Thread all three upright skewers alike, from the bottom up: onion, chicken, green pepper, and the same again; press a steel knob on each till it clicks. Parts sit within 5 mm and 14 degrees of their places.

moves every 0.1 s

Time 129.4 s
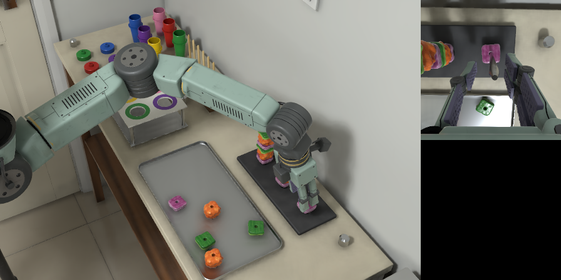C544 R549738452521597511547500412044e461682496

R455494475
R454499474500501500500
R454504472500503501500
R454508471500503501500
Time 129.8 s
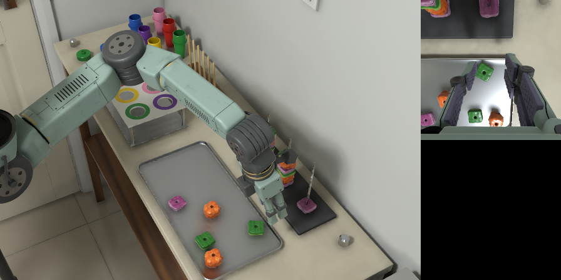C544 R530737441522597511545500411044e455678501

R455509471500503501500
R455509471500503501500
R455509471500503501500
R457510472499503501500
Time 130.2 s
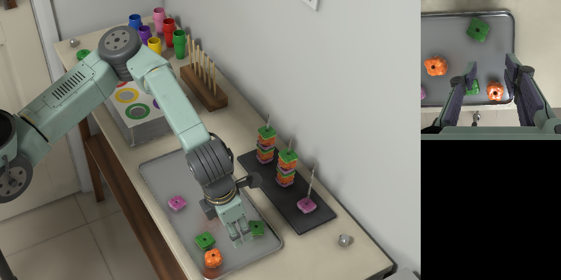C544 R511740429523597511541500409044e454676502

R464508477499503501500
R473506483
R485503490500501501500
hold
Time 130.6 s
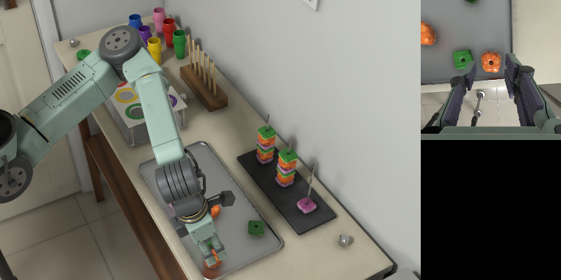C544 R499743421523597510539500408044e455675500

hold
hold
R500508500500504500500
R500516500500507500500
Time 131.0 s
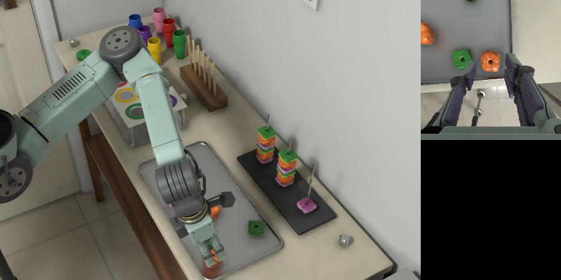C544 R499744421523597509537500407044e455676500

R500519501500506501500
R500516500
R500511500499501500500
R499506500
